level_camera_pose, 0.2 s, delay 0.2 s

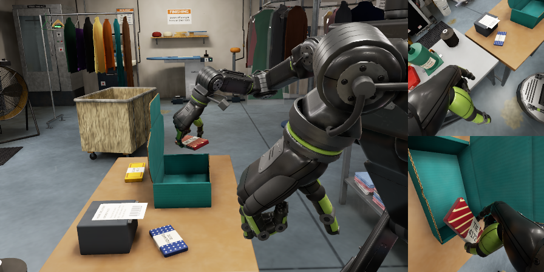R -54 326 1080, 5 88 48, -85 29 -44, 36, tips 16 12 124, 15 79 125, 6 45 63, -10 42 56, -22 42 51. L 101 232 374, 32 93 17, 91 -26 -32, 62, tips 15 5 124, 16 -99 125, 6 -43 74, -10 -40 66, -21 -39 60. Base. Camera 458, -1 28 96, 100 2 0
R487582520505588548415529456036t500500500i500500500m500500500r500500500l500500500 L525558343532593517591474468062t500500500i500500500m500500500r500500500l500500500 B500500500

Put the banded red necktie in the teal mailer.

R485586503503586551401510489020t501519497i502482497r499500501 Lm500500499
